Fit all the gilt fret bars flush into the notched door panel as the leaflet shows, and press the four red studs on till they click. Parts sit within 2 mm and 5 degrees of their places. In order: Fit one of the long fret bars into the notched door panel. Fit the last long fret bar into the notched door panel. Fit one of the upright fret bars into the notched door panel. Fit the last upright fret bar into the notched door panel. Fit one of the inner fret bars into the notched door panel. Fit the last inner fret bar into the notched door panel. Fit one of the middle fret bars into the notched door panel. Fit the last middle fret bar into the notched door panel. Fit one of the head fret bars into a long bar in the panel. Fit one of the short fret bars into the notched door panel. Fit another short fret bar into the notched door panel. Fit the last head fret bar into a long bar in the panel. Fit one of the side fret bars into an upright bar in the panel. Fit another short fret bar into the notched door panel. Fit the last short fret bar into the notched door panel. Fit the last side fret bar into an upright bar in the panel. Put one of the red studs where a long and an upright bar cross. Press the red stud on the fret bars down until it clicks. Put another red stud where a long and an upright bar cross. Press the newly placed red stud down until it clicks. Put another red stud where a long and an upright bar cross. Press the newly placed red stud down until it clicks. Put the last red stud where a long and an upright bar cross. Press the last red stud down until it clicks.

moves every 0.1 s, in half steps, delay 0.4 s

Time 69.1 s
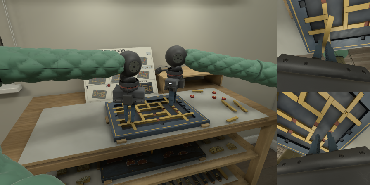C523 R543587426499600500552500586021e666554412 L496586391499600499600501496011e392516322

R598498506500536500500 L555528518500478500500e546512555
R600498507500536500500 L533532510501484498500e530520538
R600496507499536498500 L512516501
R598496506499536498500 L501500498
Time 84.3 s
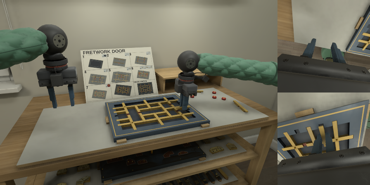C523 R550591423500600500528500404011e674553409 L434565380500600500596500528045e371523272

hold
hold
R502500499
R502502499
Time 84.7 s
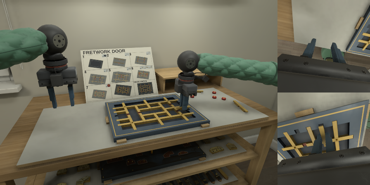C523 R550591423500600500528500404011e674553409 L434565380500600500596500528045e371523272

R503506497
R503508497
R502510499
R502510501
R502510499
R502510499
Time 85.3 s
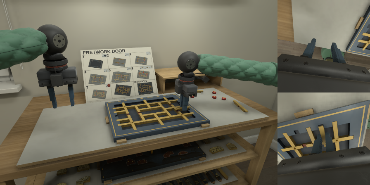C523 R550592422500600500528500404011e674554408 L434565380500600500596500528045e371523272

R501506498
hold
hold
R502504499500500500510
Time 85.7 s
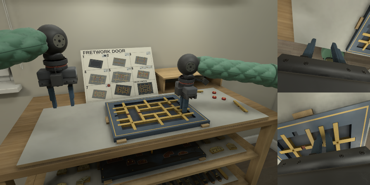C523 R550595423500600500528500404011e675555408 L434565380500600500596500528045e371523272

hold
hold
hold
R501484498
R501458498
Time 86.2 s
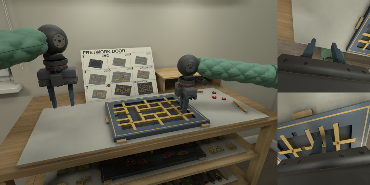C523 R550595422500600500528500404012e675556408 L435565380500600500596500528045e371523272

R509446511502502501500
R523458530502506501500
R535478552504510501500
R546492572506514502500
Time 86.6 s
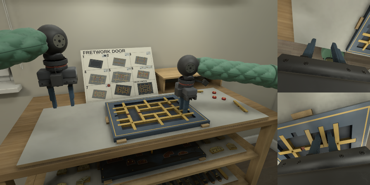C523 R550594422500600500528500404021e674554408 L435565380500600500596500528045e371523272

R551496582506514502500e527498487
R551498582508514502500e522496488
R553496582508514500500
R551496582506514500500
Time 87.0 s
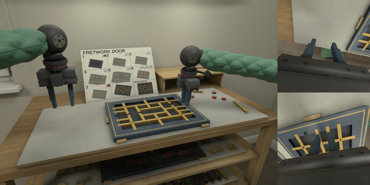C523 R555587431500600502523502403021e679552406 L435565380500600500596500528045e371523272

R552498584508514500500
R552498584508514500500
R552498584508514500500
R551498582506514500500e499496502
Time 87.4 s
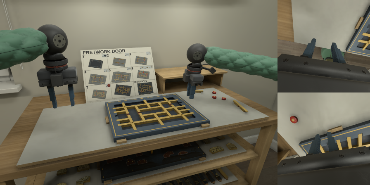C523 R565587447499600506514506401021e684551404 L435565380500600500596500528045e371523272

R552498580506514500500
R547496572508512500500
R540506562508512500500
R530522546506510500500
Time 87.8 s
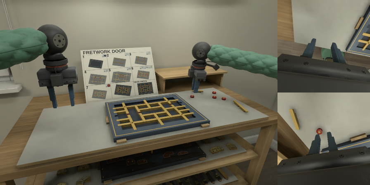C523 R576586466500599511503511401021e687552402 L435565380500600500596500528045e371523272

R519526527504506499500
R508514509
R502500501
hold
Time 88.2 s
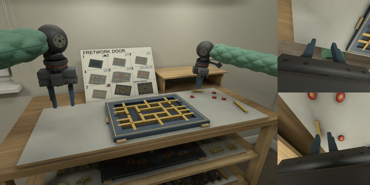C523 R586587482501599516493516401021e688551401 L435565380500600500596500528045e371523272

hold
hold
R501512498500504500500
R501524498500506500500
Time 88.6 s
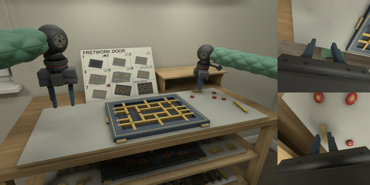C523 R589591486502598517491517402021e688553401 L435565380500600500596500528045e371523272

R501526498
R501520498
R501510498
hold
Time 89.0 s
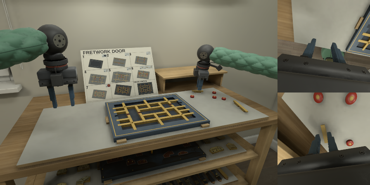C523 R589592486502598517489518402021e688553401 L435565380500600500596500528045e371523272

hold
R502498499500500500479
hold
hold
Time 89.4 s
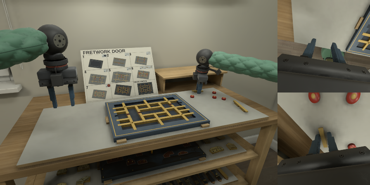C523 R588597486502598517488517402021e688555401 L435565380500600500596500528045e371523272

hold
hold
hold
R501484498e487492509
R501460498e487480509
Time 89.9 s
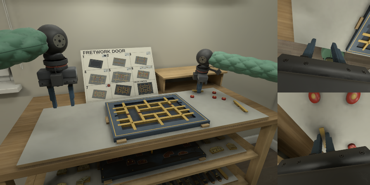C523 R589597486502598517488517402011e688555401 L435565380500600500596500528045e371523272

R491444489499498502500
R475444472496492501500
R458462452494486500500
R444480435494484500500
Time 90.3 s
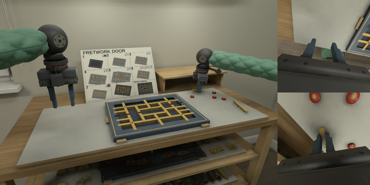C523 R589593486502598517488517402011e688553401 L435566380500600500596500528045e371524272

R436494427494484500500
R434498426492484500500e470504518
R436498427492482500500e465500519
R438498427492482500500e463502520
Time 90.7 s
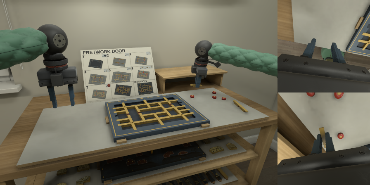C523 R582586479501599515495515401011e686551402 L435565380500600500596500528045e371523272

R436498427492484500500e458506523
R436498427492484500500e456506522
R437498429492484500500
R443498433492484500500
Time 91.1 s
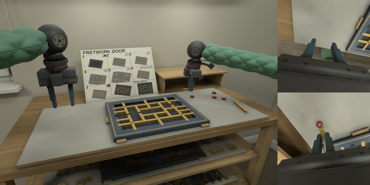C523 R567585463500600509508509401011e682550405 L435565380500600500596500528045e371523272

R454508445494484500500
R468528459494488500500
R481532473496492499500
R493516489
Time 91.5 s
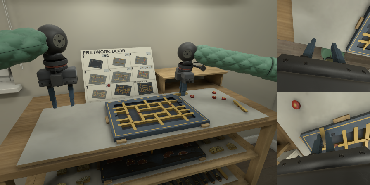C523 R551586446500600503522503402011e671551410 L434565380500600500596500528045e371523272

hold
hold
hold
R502498499
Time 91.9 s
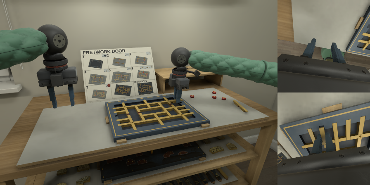C523 R546591440501600500528500404011e668554411 L435565380500600500596500528045e371523272

hold
R502500499
R502502499499500502500
R502506499
R502510499
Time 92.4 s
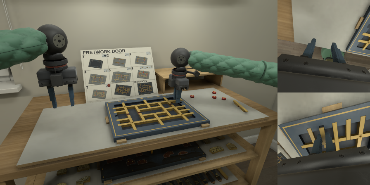C523 R546591440500600500528500404011e668554411 L434565380500600500596500528045e371523272

R502510499
R502510499
R502512499
R502510499
